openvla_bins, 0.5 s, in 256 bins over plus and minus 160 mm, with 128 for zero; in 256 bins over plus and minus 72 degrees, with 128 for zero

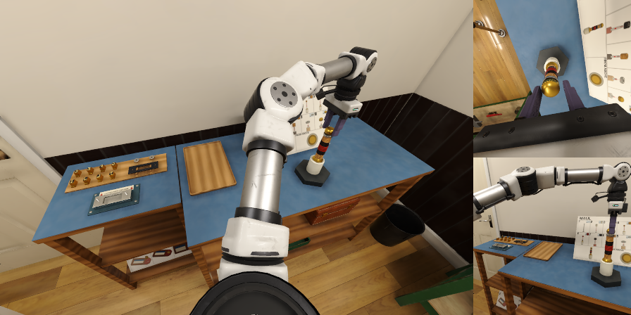R 342 -104 659, 0 73 68, -29 -65 70, 42. Base. Head 13 44. Camera 633, 0 -72 -69

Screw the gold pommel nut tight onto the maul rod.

128 128 128 128 128 128 1 128 128 128 128 128
